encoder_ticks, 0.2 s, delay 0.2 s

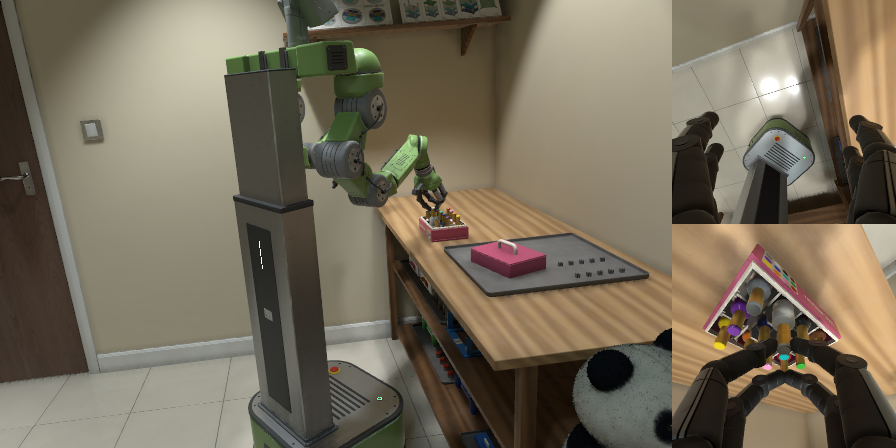R joints -15 -44 81 74 30 -102 -55, 495 -92 114, 45 9 -89, -21 98 0, 9, tips 18 -12 146, 18 13 146, -18 6 144, -18 -5 144. L joints 20 -17 90 40 121 147 -131, 474 342 146, 0 0 -100, 62 -79 0, 126, tips 18 74 147, 18 -74 147, -18 -74 147, -18 74 147. Torso joints 657. Base. Camera -867 -1296 581, 58 77 -27, 78 -62 -8
1876,1551,2971,2892,2389,892,1418,9,18,-12,146,18,13,146,-18,6,144,-18,-5,144,2278,1852,3069,2501,3423,3719,555,126,18,74,147,18,-74,147,-18,-74,147,-18,74,147,657,0,0,2048

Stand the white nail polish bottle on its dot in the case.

1876,1560,2924,2884,2361,955,1390,0,18,-1,141,18,-3,139,-18,-3,139,-18,4,139,2278,1853,3069,2500,3423,3719,555,126,18,74,147,18,-74,147,-18,-74,147,-18,74,147,657,0,0,2048
